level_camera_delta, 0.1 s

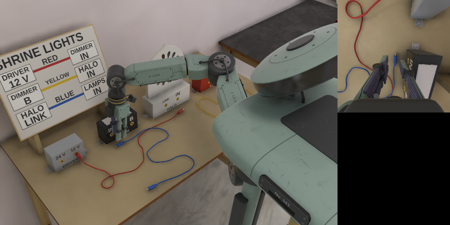R -193 961 1039, -6 100 -7, -70 1 72, 28. Base. Camera 1040, 0 64 77, 100 0 0

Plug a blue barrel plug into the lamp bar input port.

R510511517500509500500 B500500500
